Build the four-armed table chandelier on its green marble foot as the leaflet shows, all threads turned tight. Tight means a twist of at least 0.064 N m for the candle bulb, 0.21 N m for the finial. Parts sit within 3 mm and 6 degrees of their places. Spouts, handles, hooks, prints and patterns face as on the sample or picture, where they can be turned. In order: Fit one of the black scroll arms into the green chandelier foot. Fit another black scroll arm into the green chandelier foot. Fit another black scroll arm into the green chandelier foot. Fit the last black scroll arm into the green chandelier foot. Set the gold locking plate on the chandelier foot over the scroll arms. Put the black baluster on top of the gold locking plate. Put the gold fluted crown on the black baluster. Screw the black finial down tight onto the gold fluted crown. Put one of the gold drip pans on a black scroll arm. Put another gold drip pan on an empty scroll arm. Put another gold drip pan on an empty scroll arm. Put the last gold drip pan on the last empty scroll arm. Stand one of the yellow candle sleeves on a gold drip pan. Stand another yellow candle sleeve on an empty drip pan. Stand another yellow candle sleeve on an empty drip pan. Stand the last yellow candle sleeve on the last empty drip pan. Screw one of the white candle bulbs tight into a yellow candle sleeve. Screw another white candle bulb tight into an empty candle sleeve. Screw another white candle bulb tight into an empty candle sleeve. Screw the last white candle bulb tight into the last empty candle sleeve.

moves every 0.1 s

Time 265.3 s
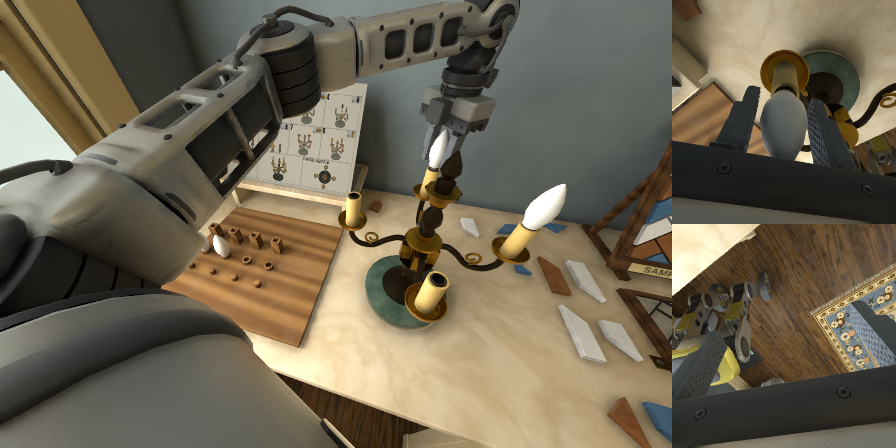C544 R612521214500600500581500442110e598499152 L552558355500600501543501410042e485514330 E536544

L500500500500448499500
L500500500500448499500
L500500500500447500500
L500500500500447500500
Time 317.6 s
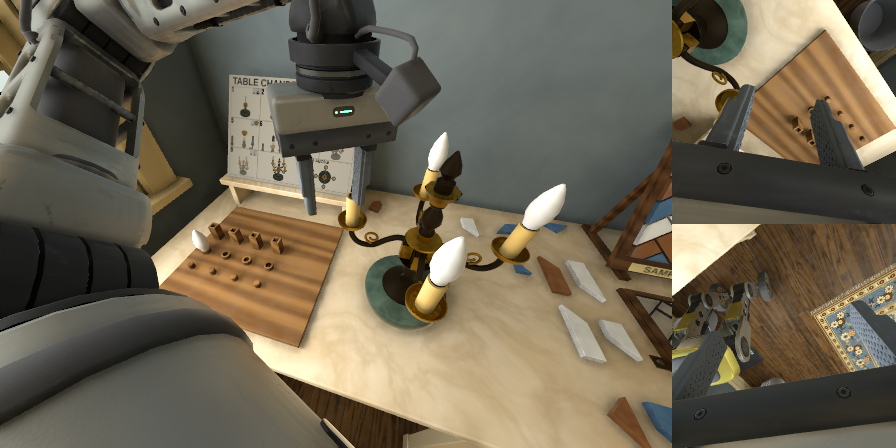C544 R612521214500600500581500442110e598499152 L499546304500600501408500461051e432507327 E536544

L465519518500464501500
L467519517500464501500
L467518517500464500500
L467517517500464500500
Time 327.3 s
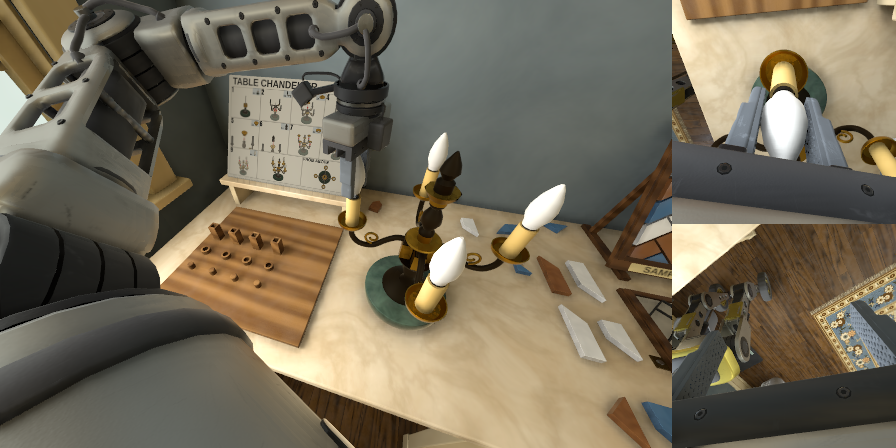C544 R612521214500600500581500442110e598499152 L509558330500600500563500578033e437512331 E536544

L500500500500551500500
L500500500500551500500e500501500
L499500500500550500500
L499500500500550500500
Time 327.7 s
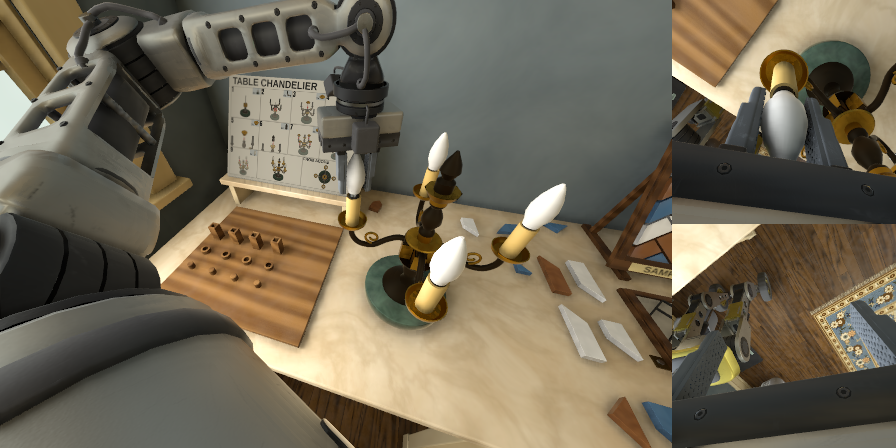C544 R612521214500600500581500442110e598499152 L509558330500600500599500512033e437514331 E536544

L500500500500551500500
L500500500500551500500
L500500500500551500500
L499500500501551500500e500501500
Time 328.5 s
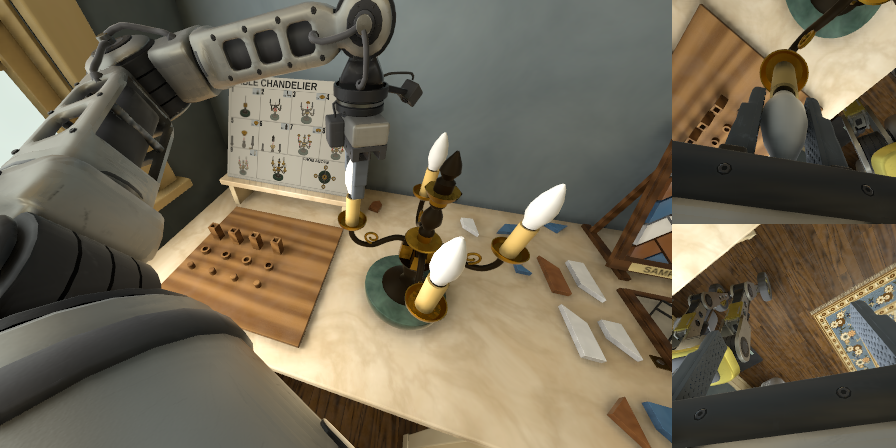C544 R612521214500600500581500442110e598499152 L509558330500600500523500403033e438518332 E536544

L500500500501551500500
L499500500501551500500e500501500
L499500500500551500500
L500500500500551500500
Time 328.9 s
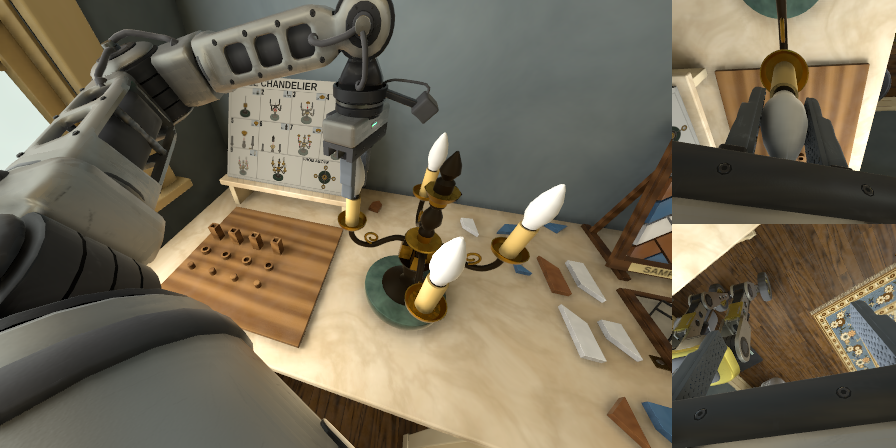C544 R612521214500600500581500442110e598499152 L509558330500600500440500420033e438520333 E536544

L500500500501550500500
L500500500501550500500
L499500500500551500500e500501500
L499500500500548500500
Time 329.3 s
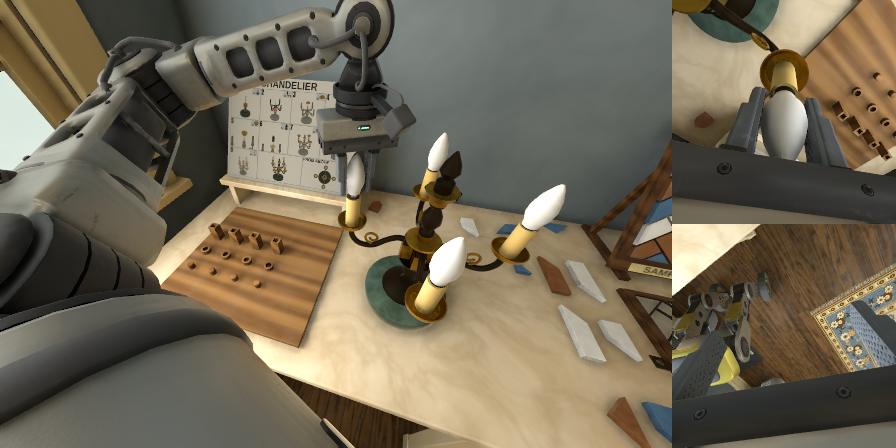C544 R612521214500600500581500442110e598499152 L509559330501600500401501484033e438521333 E536544

L500500500500529500500
L500499500500510500500
hold
hold
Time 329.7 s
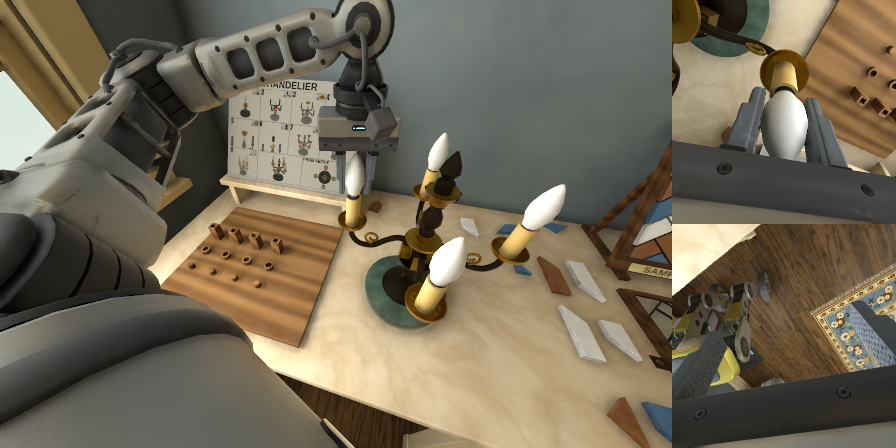C544 R612521214500600500581500442110e598499152 L509559330500600500400500502033e439522333 E536544

L499500500500488500510
L499500500500475500509
L500500500500464500500
L501500500500455500500
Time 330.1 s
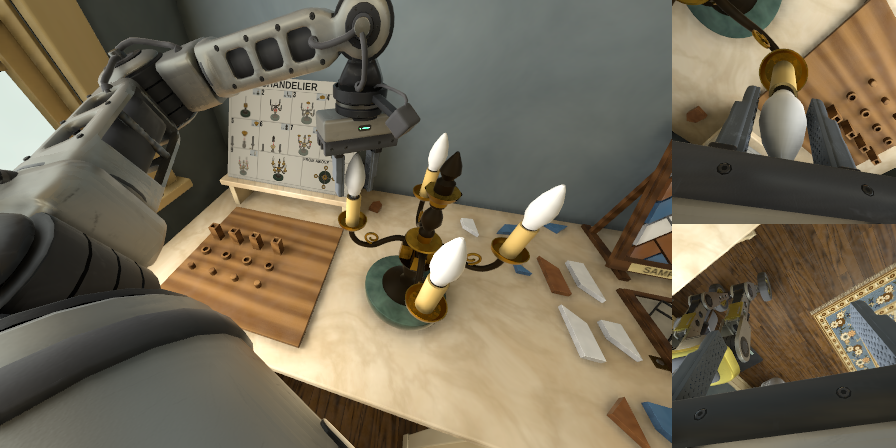C544 R612521214500600500581500442110e598499152 L509559330500600500408500460042e439521333 E536544

L500500500500451500500e500495499
L500500500500450500500
L500500500500450500500
L500500500500451499500
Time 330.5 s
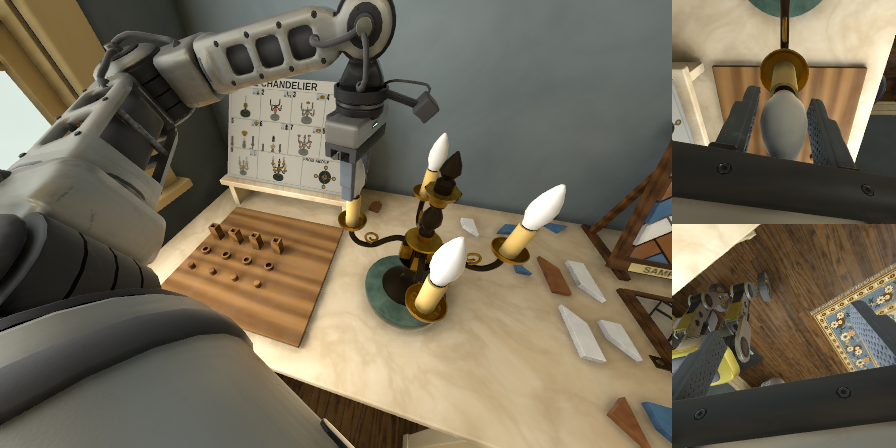C544 R612521214500600500581500442110e598499152 L509559330500600501461500408042e439520333 E536544

L500499500500451499500e498494498
L500499500500451500500
L500500500500450500500
L500501500500450500500
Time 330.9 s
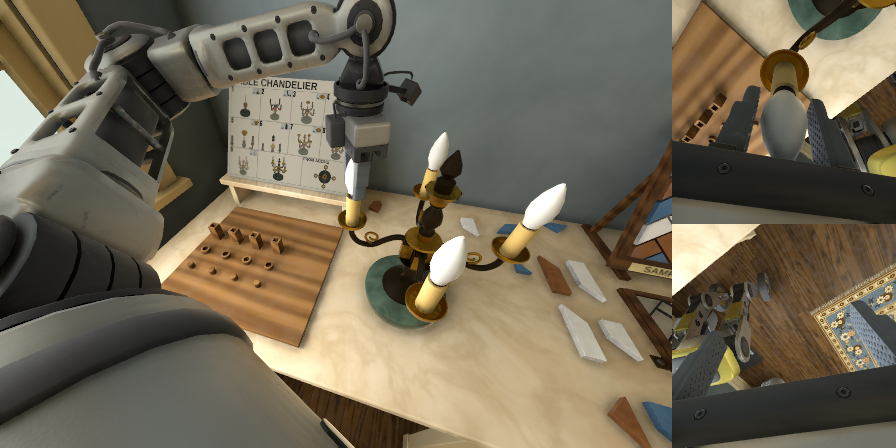C544 R612521214500600500581500442110e598499152 L509558330500600501536501407042e438518332 E536544

L500500500500451500500
L500500500500451500500e499495499
L500500500500450500500
L500500500500450499500
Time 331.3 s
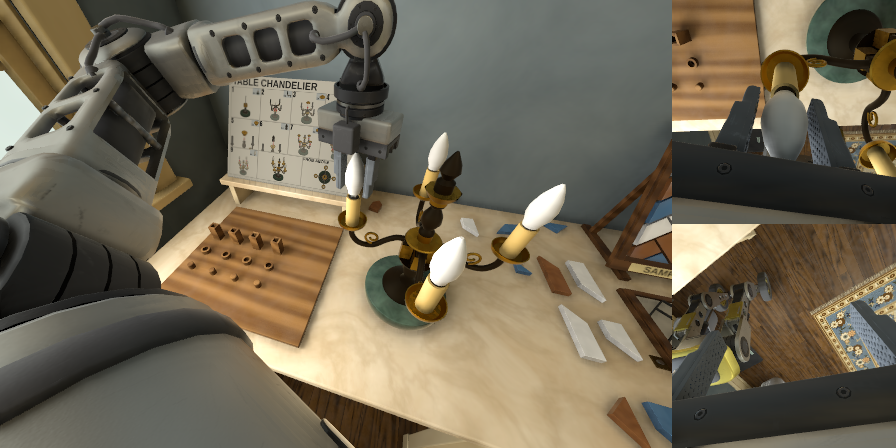C544 R612521214500600500581500442110e598499152 L509558330500600501590501457042e438516332 E536544

L500500500500451499500e498494498
L500500500500451500500
L500500500500450500500
L500500500500454500500
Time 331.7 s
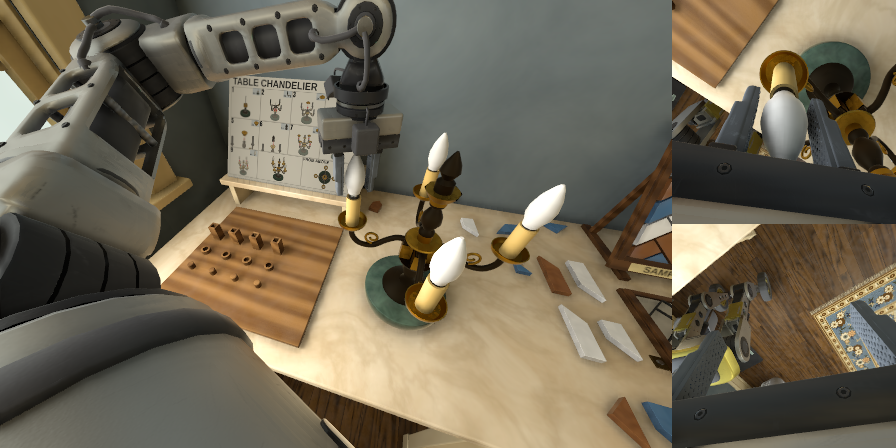C544 R612521214500600500581500442110e598499152 L509558330500600501595500530042e437514331 E536544

L500500500499472500500
L500500500500490500500
hold
hold
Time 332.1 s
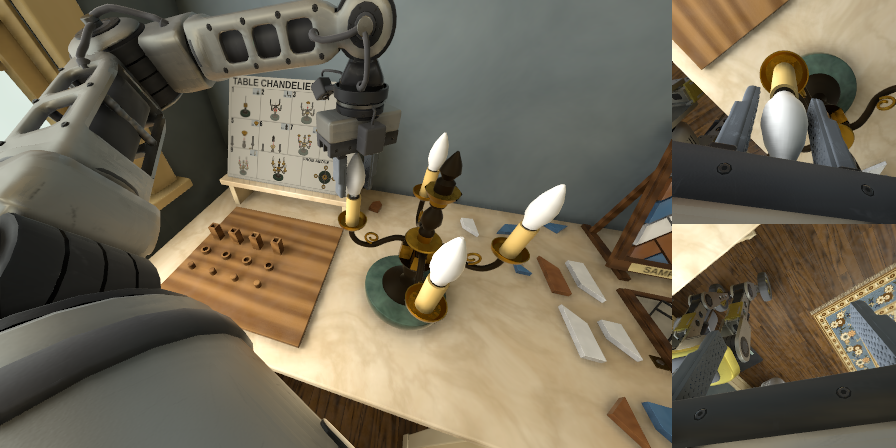C544 R612521214500600500581500442110e598499152 L509558330500600501589500545042e437514331 E536544

L500500500500512500486
L500500500500526500500
L500500500500539500500
L500500500500548500500e500501500
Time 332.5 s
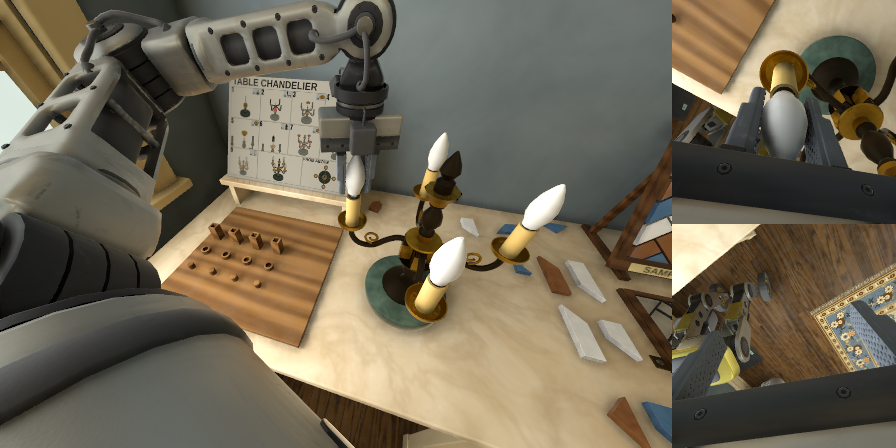C544 R612521214500600500581500442110e598499152 L509558330500600501600500502033e438515332 E536544

L500500500500552500495
L499500500500553501500
L499500500500553501500
L499500500500554501500
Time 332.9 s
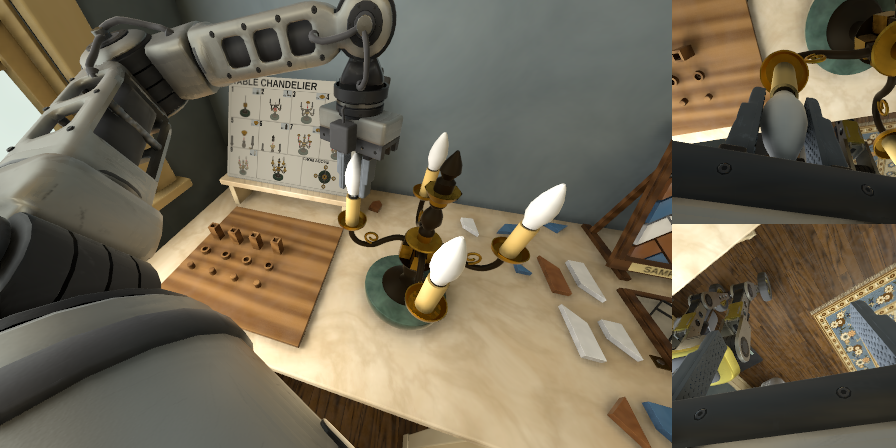C544 R612521214500600500581500442110e598499152 L509558330500600500577500436033e438517332 E536544

L499500500500554500500e500501500
L499500500500553500500
L499500500501553500500
L499500500501554500500
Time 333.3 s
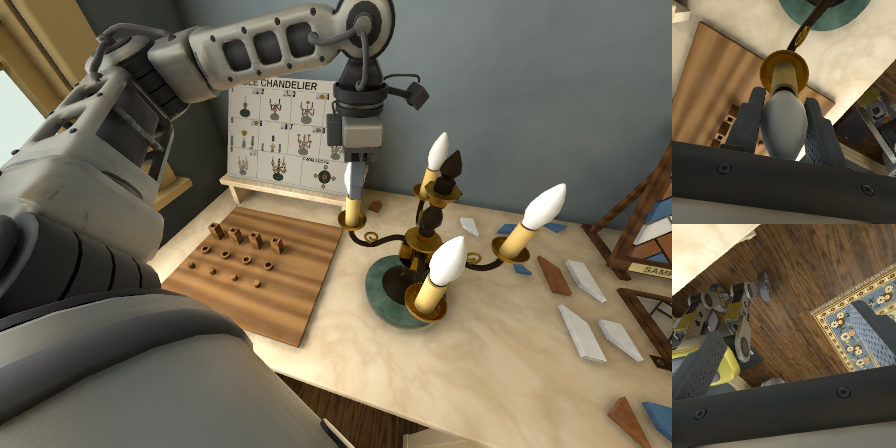C544 R612521214500600500581500442110e598499152 L509558330500600500496501400033e438518332 E536544

L499500500500554500500
L499500500500553501500
L499500500501553500500e501501500
L499500500500554500500
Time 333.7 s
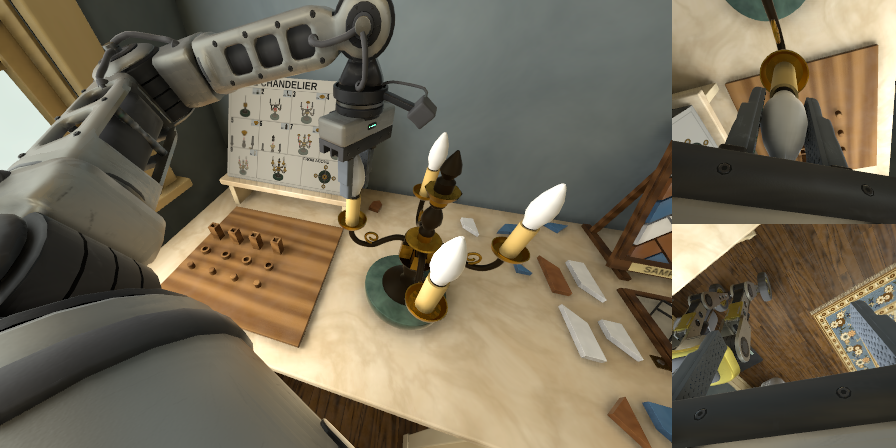C544 R612521214500600500581500442110e598499152 L509558330500600501424501435033e438520333 E536544

L499500500500554500500
L499500500500553500500
L499500500500553501500e501503501
L500500501501553500500
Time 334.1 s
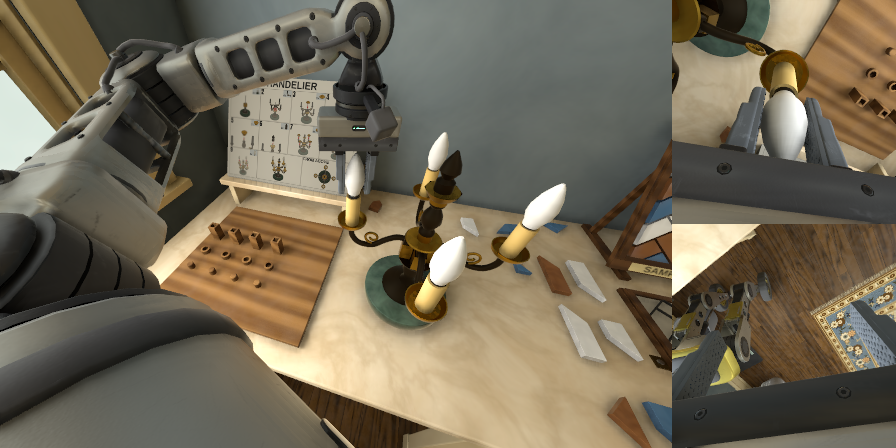C544 R612521214500600500581500442110e598499152 L509559330500600500401500511033e439522333 E536544

L500500501500553500500
L499500500500550501500e501500500
L499500500500531500500
L499500500500511500500
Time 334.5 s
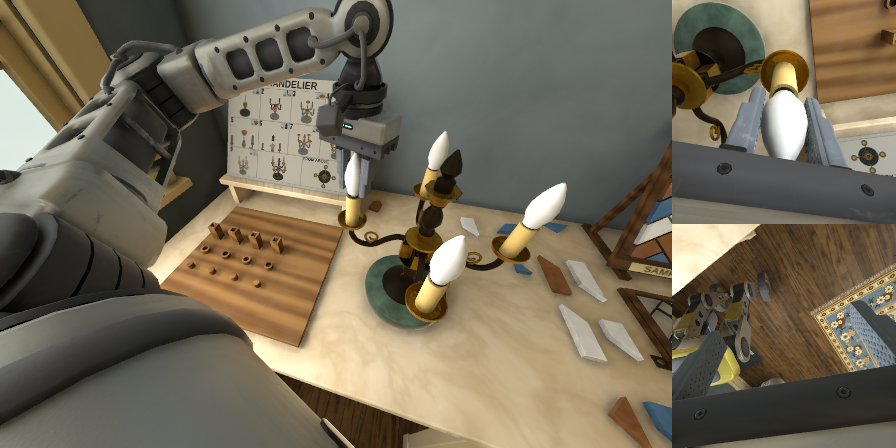C544 R612521214500600500581500442110e598499152 L509558330501600500423501563033e439522333 E536544

hold
hold
L500500501500488500510
L500500501500474500509
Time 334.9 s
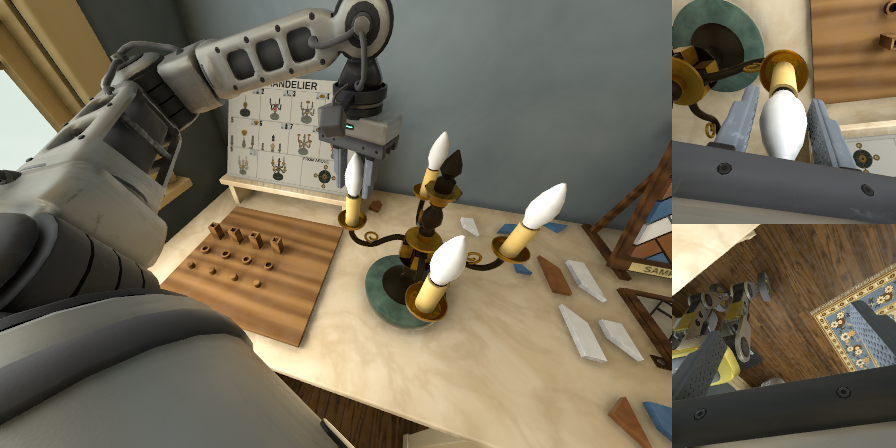C544 R612521214500600500581500442110e598499152 L509558330501600500416501554043e439522333 E536544

L500500500500461500500
L500500499500451500500
L500500499500447500500
L500500500500447500500e499494499
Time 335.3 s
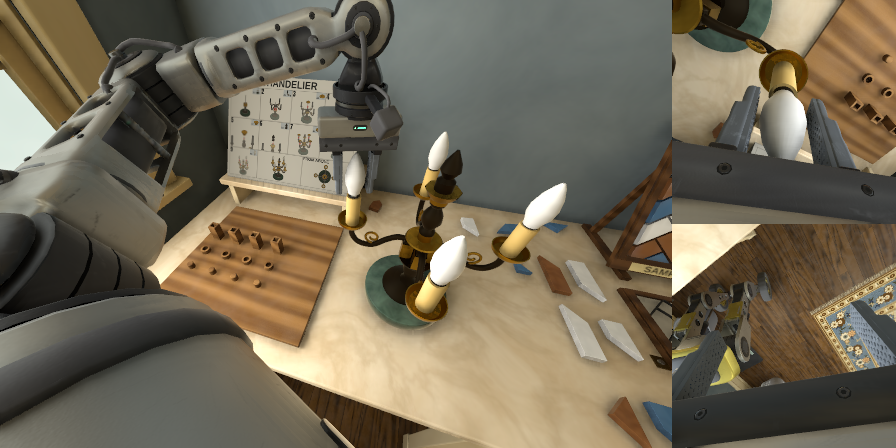C544 R612521214500600500581500442110e598499152 L509558330500600501401500483042e439522333 E536544

L500500500500447500500
L500500500500446500500
L500500500500446500500
L500500501500447499500
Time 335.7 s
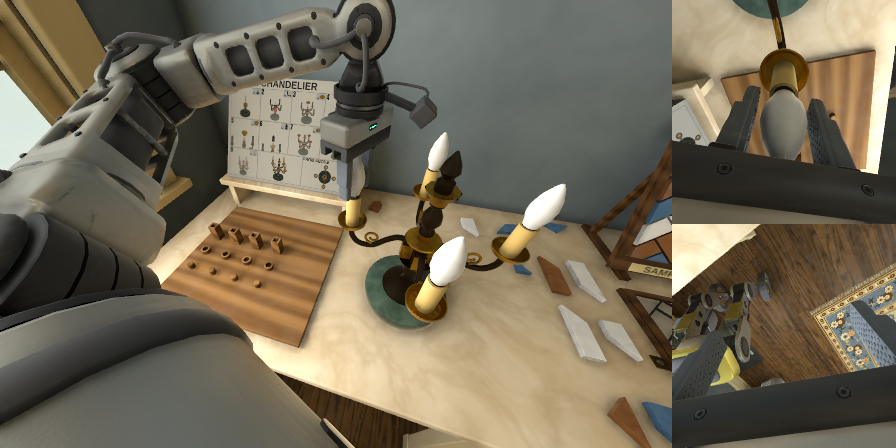C544 R612521214500600500581500442110e598499152 L509559330500600501445500417042e439520333 E536544

L500500500500447499500e498493498
L500500500500446500500
L500499500500446500500
L500500500500447500500
